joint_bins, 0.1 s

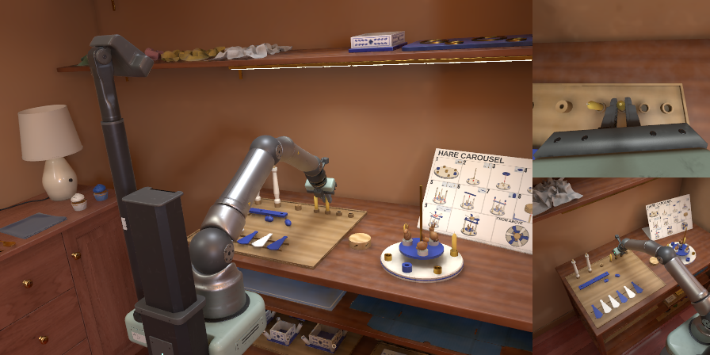R joints -5 59 -1 62 4 24 -3, 840 61 850, 57 5 -82, 9 -100 0, 13. Torso joints 469. Camera -850 -786 1594, 79 53 -32, 52 -85 -10

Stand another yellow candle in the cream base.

129 125 129 131 128 128 127 0 128
